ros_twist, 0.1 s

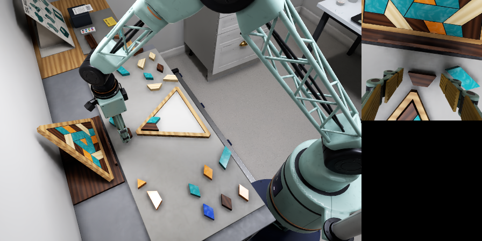R 823 63 72, 0 0 -100, 71 -71 0, 90. Base. Camera 401 526 926, 19 -55 -81, -95 -31 -1

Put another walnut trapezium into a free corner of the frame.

twist: {linear: {x: 0.004, y: 0.002, z: -0.040}, angular: {x: 0.00, y: 0.00, z: 0.00}}
gripper: {position: 0.090}
cmd_vel: {linear: {x: 0.000, y: 0.000}, angular: {z: 0.00}}
